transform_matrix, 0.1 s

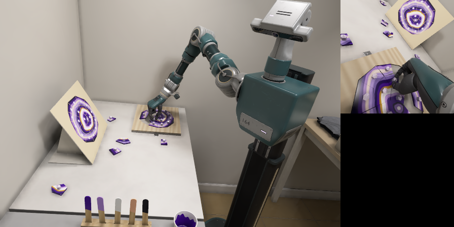R 125 -599 836, 0 0 -100, 99 -14 0, 4, tips 15 34 124, 16 61 125, 7 45 62, -10 43 56, -22 42 51. Base. Camera 805 391 1512, -55 -69 -47, -81 58 10
matrix: 0.141 0.990 -0.004 0.125 0.990 -0.141 0.002 -0.599 0.001 -0.004 -1.000 0.836; gripper: 0.004; thumb: 0.015 0.034 0.124; index: 0.016 0.061 0.125; middle: 0.007 0.045 0.062; ring: -0.010 0.043 0.056; little: -0.022 0.042 0.051
base: 0.000 0.000 0.000

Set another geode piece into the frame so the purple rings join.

matrix: 0.142 0.990 -0.004 0.125 0.990 -0.142 0.002 -0.599 0.001 -0.004 -1.000 0.836; gripper: 0.008; thumb: 0.015 0.031 0.124; index: 0.016 0.063 0.125; middle: 0.007 0.045 0.063; little: -0.021 0.041 0.051
